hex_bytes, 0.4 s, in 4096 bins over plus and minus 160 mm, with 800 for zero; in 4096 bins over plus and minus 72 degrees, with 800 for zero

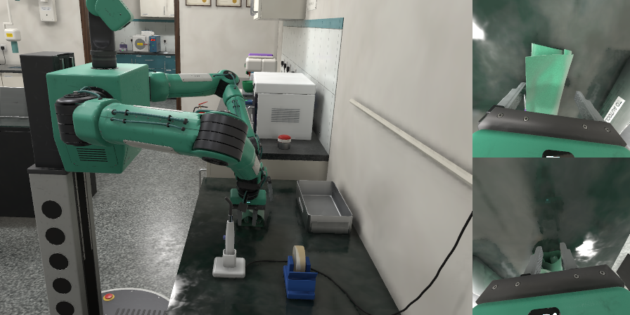R 51 617 1161, 1 96 29, -100 0 3, 36. L 94 638 1374, 19 98 -8, 98 -19 -4, 100. Base. Camera 1421, 1 32 95, 100 -3 0

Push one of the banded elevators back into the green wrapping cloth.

800800800800800800AC675880C813800800800164800800800
